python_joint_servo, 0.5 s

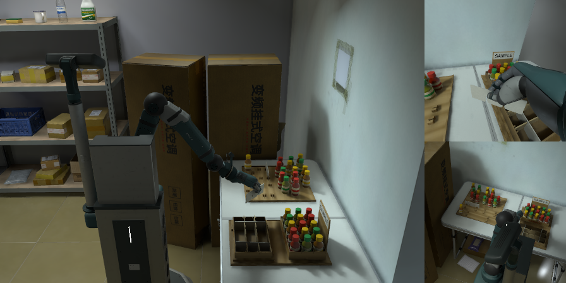R joints 95 14 130 -19 47, 52 -540 162, 40 -45 -80, -64 -76 10, 0, tips 16 41 124, 21 54 125, 4 53 125. Torso joints 468. Base. Camera -1421 -376 1063, 91 2 -41, 1 -100 -2
arm.servo_j([1.651, 0.237, 2.273, -0.324, 0.815])
arm.gripper.move(0.000)
arm.move_thumb(0.016, 0.041, 0.124)
arm.move_index(0.021, 0.054, 0.125)
arm.move_middle(0.004, 0.053, 0.125)
torso.move(0.468)
base.move(0.000, 0.000, 0.000)

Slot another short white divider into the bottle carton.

arm.servo_j([1.653, 0.238, 2.272, -0.324, 0.814])
arm.move_thumb(0.017, 0.053, 0.120)
arm.move_index(0.020, 0.046, 0.122)
arm.move_middle(0.005, 0.049, 0.123)
base.move(0.096, -0.013, -0.275)
